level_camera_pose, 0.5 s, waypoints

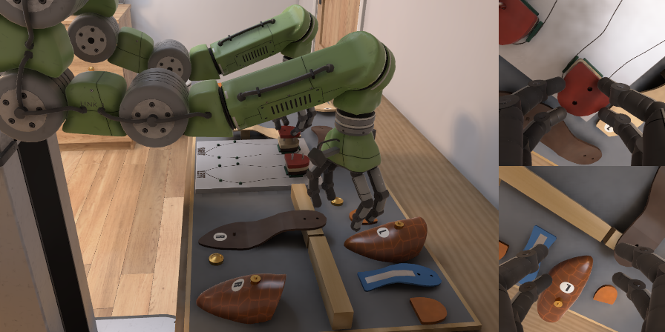R 165 441 660, 0 100 0, -63 0 77, 69, tips 19 -43 147, 18 43 147, -18 43 147, -18 -43 146. L 109 476 1087, -1 100 0, -73 -1 68, 33, tips 19 23 146, 18 -25 146, -18 -25 146, -18 27 147. Base. Camera 565, 0 48 88, 100 -1 0
R541610415500600500437500577069t500500500i500500500m500500500r500500500 L527619522499600500427499568033t500500500i500500500m500500500r500500500 B500500500

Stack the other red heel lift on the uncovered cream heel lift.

L527623522499600500427499568018t499494498i500512497m500510497r500487496
